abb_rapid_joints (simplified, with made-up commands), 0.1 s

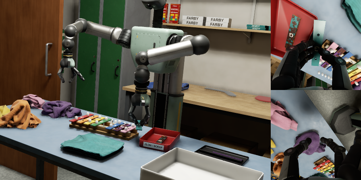R joints 119 68 -121 115 -82 8 -19, 448 -382 986, 0 0 -100, -90 43 0, 24, tips 0 -22 145, 23 102 129, 0 20 147, -23 102 129. L joints 100 50 -115 100 -73 4 -87, 518 318 902, -2 1 -100, 71 -71 -2, 10, tips 0 15 144, 23 -12 146, 0 -13 146, -23 -13 146. Torso joints 755. Base. Camera 1764 1395 1380, -73 -66 -19, -68 73 8
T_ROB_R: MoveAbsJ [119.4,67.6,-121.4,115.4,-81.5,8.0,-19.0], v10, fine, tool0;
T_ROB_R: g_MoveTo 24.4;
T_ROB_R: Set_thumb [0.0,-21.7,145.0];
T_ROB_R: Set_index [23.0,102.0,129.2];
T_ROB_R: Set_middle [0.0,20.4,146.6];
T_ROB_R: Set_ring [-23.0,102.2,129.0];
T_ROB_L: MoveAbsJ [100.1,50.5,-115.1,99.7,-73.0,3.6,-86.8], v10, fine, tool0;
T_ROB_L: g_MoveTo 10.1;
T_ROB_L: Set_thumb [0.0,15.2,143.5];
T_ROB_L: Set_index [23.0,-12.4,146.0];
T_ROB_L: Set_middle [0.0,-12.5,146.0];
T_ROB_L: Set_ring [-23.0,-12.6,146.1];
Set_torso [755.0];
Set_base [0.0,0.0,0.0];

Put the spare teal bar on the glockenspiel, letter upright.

T_ROB_R: Set_thumb [0.0,-22.3,144.6];
T_ROB_R: Set_index [23.0,102.0,129.1];
T_ROB_R: Set_middle [0.0,21.3,147.1];
T_ROB_R: Set_ring [-23.0,102.2,128.9];
T_ROB_L: MoveAbsJ [101.1,42.7,-116.6,100.4,-70.6,4.9,-88.0], v400, fine, tool0;
T_ROB_L: g_MoveTo 0.0;
T_ROB_L: Set_thumb [0.0,-19.8,119.5];
T_ROB_L: Set_index [23.0,8.6,136.0];
T_ROB_L: Set_middle [0.0,8.5,136.0];
T_ROB_L: Set_ring [-23.0,8.4,136.1];
